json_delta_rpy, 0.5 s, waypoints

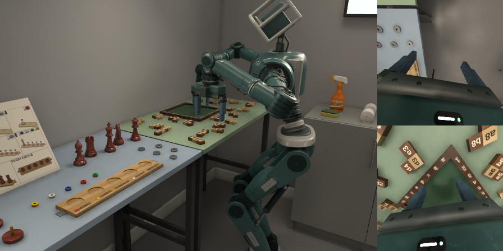R 441 -201 875, 1 -1 -100, 75 66 0, 73. L 265 439 1013, 0 1 -100, -86 50 0, 110. Base. Camera 30 1660 1373, 24 -92 -31, -97 -26 2

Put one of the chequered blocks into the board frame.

{"right": {"position": {"x": -0.1, "y": -0.2, "z": 0.1}, "rotation": {"roll": 0.0, "pitch": -0.1, "yaw": 0.0}}, "left": {"position": {"x": 0.0, "y": -0.1, "z": 0.1}}, "base": {"forward": 5.6, "left": 30.5, "turn_left": 11.1}}
